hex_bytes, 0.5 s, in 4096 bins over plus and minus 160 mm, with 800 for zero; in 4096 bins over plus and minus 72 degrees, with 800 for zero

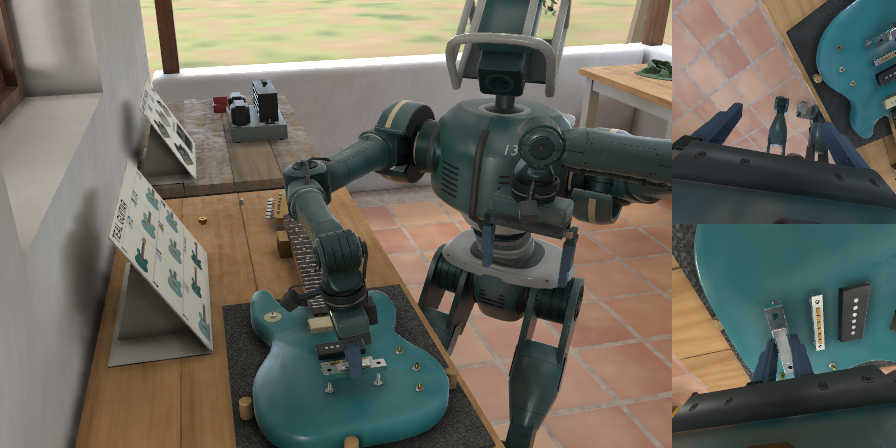R 19 652 868, 11 99 2, -20 1 98, 19. L 288 500 906, 0 100 0, -84 0 55, 110. Base. Camera 745, -1 42 91, 100 2 0

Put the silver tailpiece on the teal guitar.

8158068877FE8007F2FFF800800800800800800000800800800
